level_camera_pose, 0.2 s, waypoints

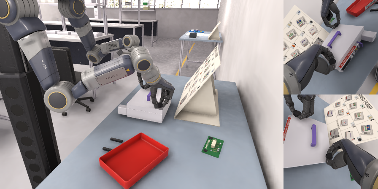R 77 362 701, -1 100 0, 77 1 64, 17, tips 16 30 124, 24 63 125, 5 62 125, -10 41 57, -22 41 52. L 16 362 906, -1 100 0, -72 0 70, 18, tips 15 -31 124, 24 -63 125, 5 -63 124, -10 -41 57, -22 -42 51. Base. Camera 447, 0 42 91, 100 -1 0
R519591425499600500577501564017t500500500i500500500m500500500r500500500l500500500 L504590476499600500428500570018t500500500i500500500m500500500r500500500l500500500 B500500500

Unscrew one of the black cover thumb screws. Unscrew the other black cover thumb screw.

R519590425500600500538500593003t501525491i498487495m500490496r499500500 L504591476500600500404500528003t505473490i498513496m500511495r499499499
